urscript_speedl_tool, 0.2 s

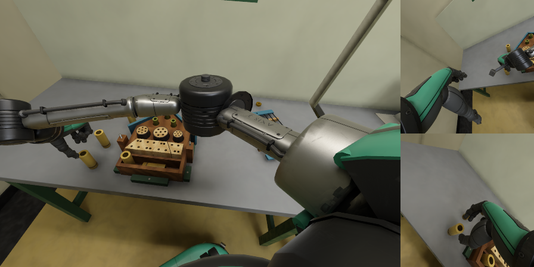R -347 396 290, -1 100 -1, -24 1 97, 43, tips 15 18 124, 24 76 125, 6 76 125, -10 40 66, -22 39 60. L -464 108 90, 0 100 0, 32 0 -95, 96, tips 15 12 123, 21 -106 124, 4 -106 125, -13 -107 122, -28 -104 102. Base. Head -28 43. Camera 505, 3 74 67, 100 -4 0

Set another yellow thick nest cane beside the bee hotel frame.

speedl(in_tool([0.001, 0.001, 0.043, -0.02, -0.03, 0.00]), a=5) # right
rq_move(151) # right
set_thumb([0.002, 0.023, -0.002]) # right
set_index([0.000, -0.008, -0.002]) # right
set_middle([0.000, -0.009, -0.002]) # right
set_ring([0.000, 0.000, 0.000]) # right
set_little([0.002, 0.000, -0.005]) # right
speedl(in_tool([0.000, 0.000, 0.000, 0.00, 0.00, 0.00]), a=5) # left
rq_move(0) # left
set_thumb([0.000, 0.000, 0.000]) # left
set_index([0.000, 0.000, 0.000]) # left
set_middle([0.000, 0.000, 0.000]) # left
set_ring([0.000, 0.000, 0.000]) # left
set_little([0.000, 0.000, 0.000]) # left
set_base([0.000, 0.000, 0.00])
set_head([0.00, 0.00])
